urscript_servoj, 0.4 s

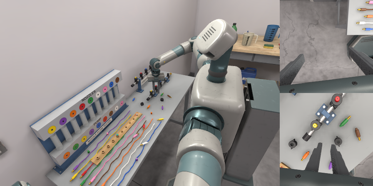R joints 98 75 -113 121 -97 75 -69, 462 -437 96, 0 -1 -100, -90 -43 0, 25. L joints 17 108 -21 111 105 -81 14, 397 602 261, 0 0 -100, 0 -100 0, 128. Torso joints 774. Base. Camera 76 613 876, 38 -73 -57, -91 -40 -9
servoj([1.7024, 1.3095, -1.9778, 2.1048, -1.6962, 1.3163, -1.2049]) # right
rq_move(205) # right
servoj([0.3039, 1.8863, -0.3730, 1.9382, 1.8345, -1.4152, 0.2423]) # left
rq_move(0) # left
set_torso([0.774])
set_base([0.000, 0.000, 0.0000])

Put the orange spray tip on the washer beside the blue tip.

servoj([1.6642, 1.0744, -1.9840, 2.2548, -1.7522, 1.2869, -0.8142]) # right
servoj([0.3069, 1.8883, -0.3694, 1.9366, 1.8390, -1.4205, 0.2406]) # left
set_torso([0.771])
set_base([0.000, 0.000, 0.0004])
